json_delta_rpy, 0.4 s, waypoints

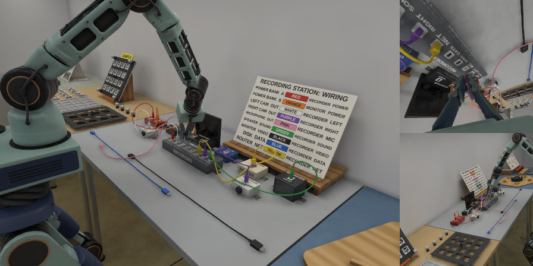R 555 40 96, 22 53 -82, -93 38 -1, 9. Base. Camera -103 -822 533, 61 70 -37, 76 -64 3

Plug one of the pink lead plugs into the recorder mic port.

{"arm": {"position": {"x": -1.7, "y": 0.9, "z": -5.8}, "rotation": {"roll": -0.1, "pitch": 0.2, "yaw": 0.0}, "grip": 0.00}, "base": {"forward": 0.0, "left": 0.1, "turn_left": 0.0}}
